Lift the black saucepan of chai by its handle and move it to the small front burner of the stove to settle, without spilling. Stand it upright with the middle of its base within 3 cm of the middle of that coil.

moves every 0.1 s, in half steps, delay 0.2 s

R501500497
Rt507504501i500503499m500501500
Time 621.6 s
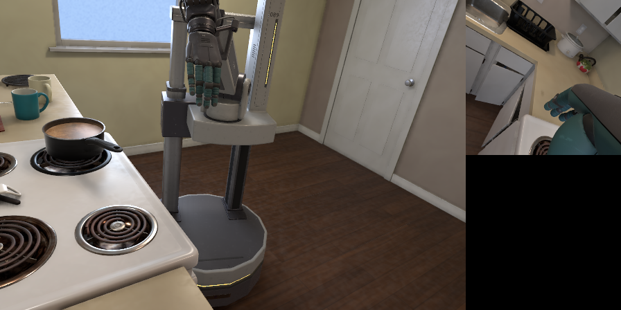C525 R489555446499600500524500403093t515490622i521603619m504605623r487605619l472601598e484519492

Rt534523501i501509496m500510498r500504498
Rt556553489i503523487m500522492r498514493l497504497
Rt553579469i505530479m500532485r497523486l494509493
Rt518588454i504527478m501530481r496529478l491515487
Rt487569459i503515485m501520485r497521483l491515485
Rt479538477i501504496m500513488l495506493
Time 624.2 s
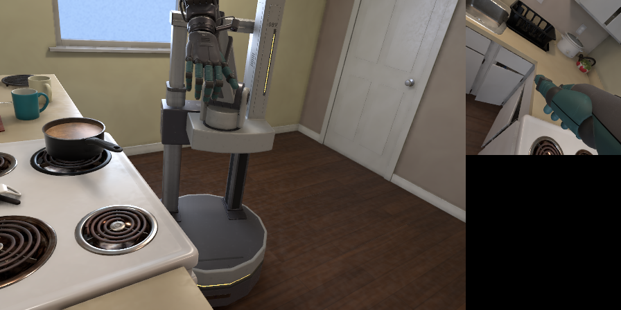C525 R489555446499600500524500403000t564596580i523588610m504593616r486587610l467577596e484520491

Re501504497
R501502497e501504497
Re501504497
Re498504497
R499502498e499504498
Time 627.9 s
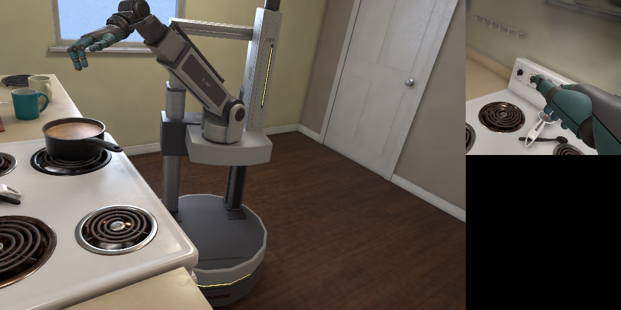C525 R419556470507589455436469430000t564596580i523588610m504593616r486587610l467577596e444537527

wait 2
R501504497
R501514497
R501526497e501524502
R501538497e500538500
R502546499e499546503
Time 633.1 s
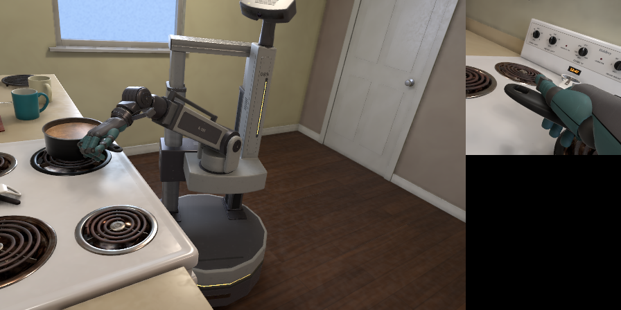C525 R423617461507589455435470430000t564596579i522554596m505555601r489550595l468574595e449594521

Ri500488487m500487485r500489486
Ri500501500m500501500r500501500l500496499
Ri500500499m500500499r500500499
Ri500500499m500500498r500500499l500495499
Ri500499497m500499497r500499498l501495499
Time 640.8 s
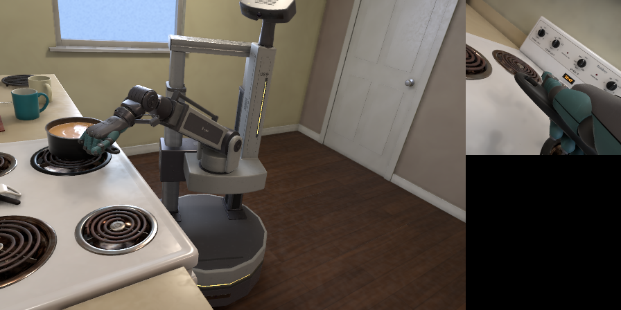C525 R420616460483593468443465426000t559602573i522537573m505532572r489532576l472548582e453592516

hold
hold
hold
hold
hold
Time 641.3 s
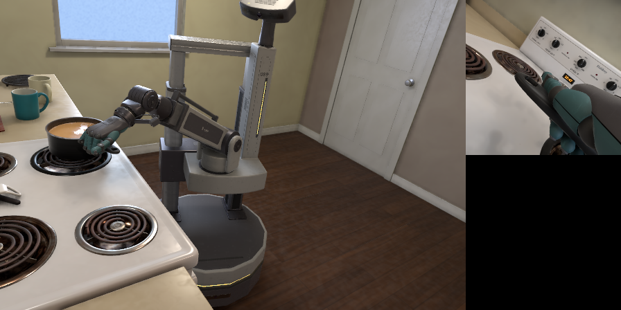C525 R420616460483593468443465426000t559603573i522537573m505532572r489532576l472547582e453592516

R502490499
R502488499
R503486498
R505482497
R507480493514500510500
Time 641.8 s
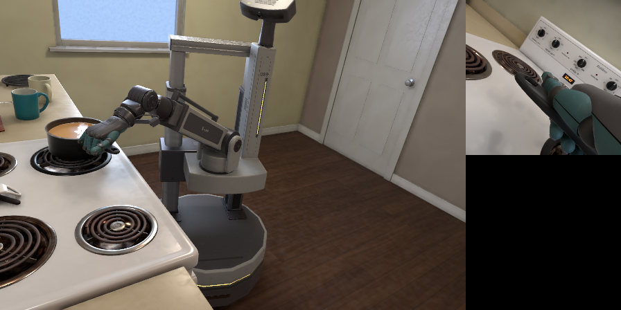C525 R419616460484593468443464426000t559603573i522537573m505532572r489532576l472547582e453592516

R510478489
R515466486518500512500l500498497
R517464482520500516500
R520472475518500512500
R521482470m500501493
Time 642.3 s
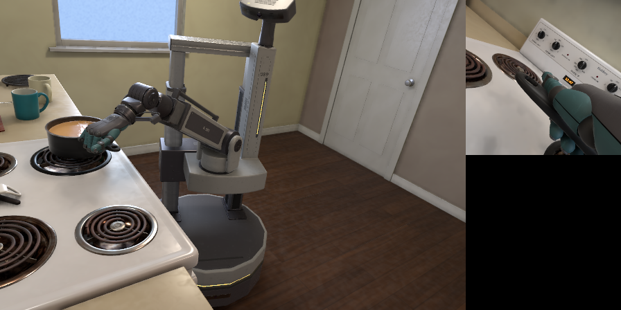C525 R422612457484594469442466426000t559603572i522537573m505532572r489532576l472547582e455587512

R525486465513498508500
R528486463
R532488458
R534490454514500510500
R537492447i500500494
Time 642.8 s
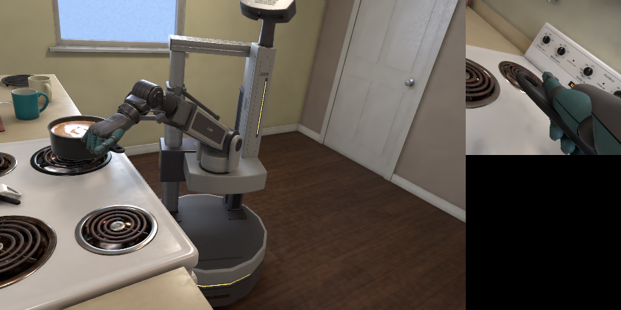C525 R428610448486594469442467426000t558603572i522536573m505532572r489532576l472547582e459585503

R539492443512500511500
R543492441512500511500
R544490440m500501492
R545490437
R547490436
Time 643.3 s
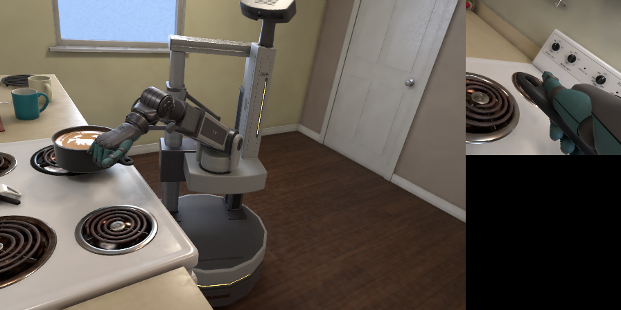C525 R438611432487594468441467426000t559603572i521536573m505532573r489532577l472547582e467585489

R547490436512500511500i500500494
R547490436
R546490434
R546490434
R545490437
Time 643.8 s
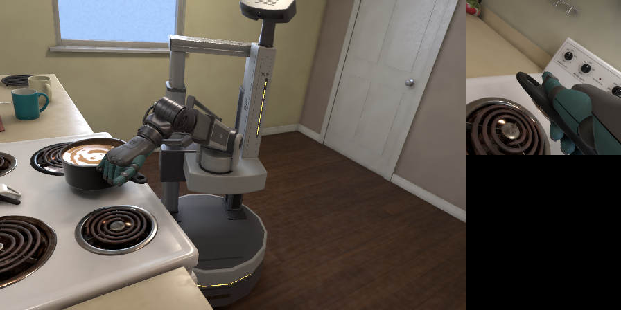C525 R450611414487594468441467427000t559603572i521536573m505532573r489532576l472547582e477584472

R544490440
R541490442
R541490445514500510500
R537490450
R534490454i501500494
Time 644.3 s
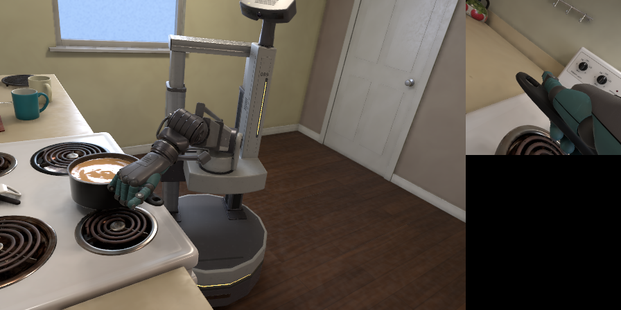C525 R462611396487594468441467427000t559603572i521535573m505532573r489532577l472547581e486584456

R532492458
R528492463
R524494468
R522494471
R520494475
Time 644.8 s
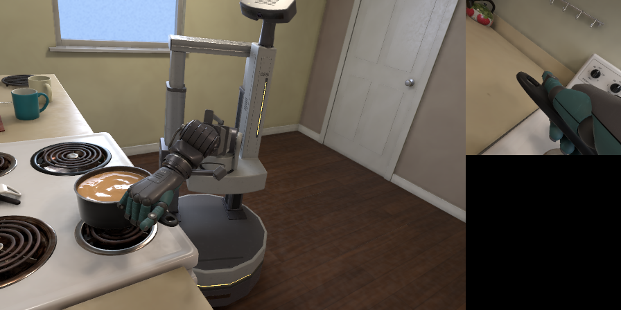C525 R470612384488594467441467427000t559603572i522535573m505532573r489533577l472547581e493584445

R516494480i500500493
R512494485
R510494489
R507492493
R505492497
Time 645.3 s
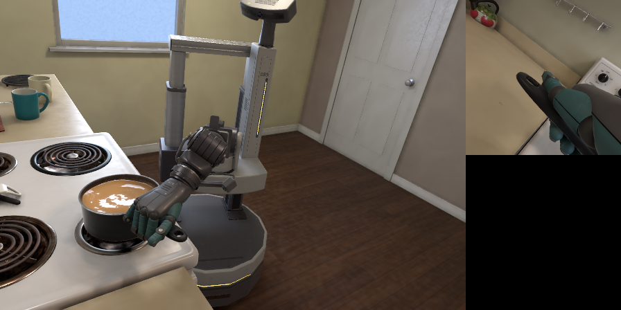C525 R474614377487594468441467427000t559603572i522535573m505531573r489533576l472547581e496585439

hold
hold
hold
hold
hold
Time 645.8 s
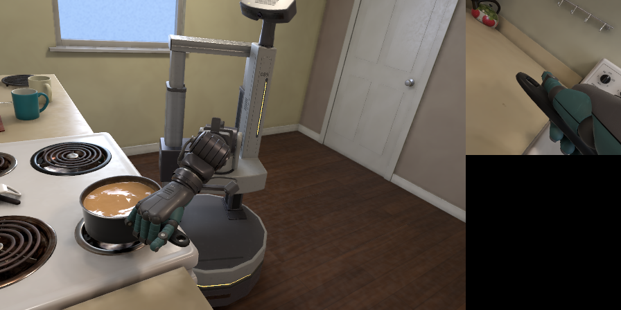C525 R475614376487594468441467426000t559603572i521535572m505531573r489533576l472547581e497585438

hold
hold
R501490502
R503490501510500508500
R503492501
